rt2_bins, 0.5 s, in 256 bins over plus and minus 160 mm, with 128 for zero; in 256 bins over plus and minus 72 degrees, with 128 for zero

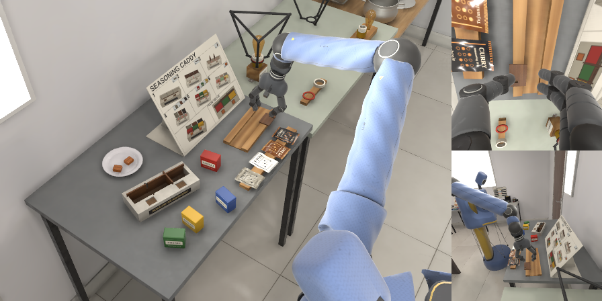R 325 -1062 82, 20 -7 -98, 92 -33 21, 44, tips 0 -34 177, 15 32 178, -15 32 178. Base. Camera 217 375 1333, 12 -68 -72, -98 -18 0

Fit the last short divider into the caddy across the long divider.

0 128 128 117 128 128 127 181 128 128 128 128 128 128 128 128 128 128 128 128
